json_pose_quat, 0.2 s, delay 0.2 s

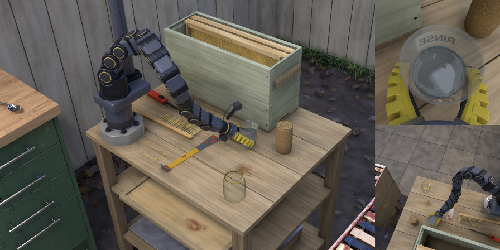R 406 239 30, 48 67 -57, 81 -58 1, 56. Camera 1282 -848 1178, -58 54 -61, 72 69 -8
{"arm": {"position": [0.406, 0.239, 0.030], "rotation": [0.210, -0.787, -0.405, -0.416], "gripper": 0.056}}

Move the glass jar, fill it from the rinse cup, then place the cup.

{"arm": {"position": [0.407, 0.236, 0.052], "rotation": [0.210, -0.787, -0.405, -0.415], "gripper": 0.047}}
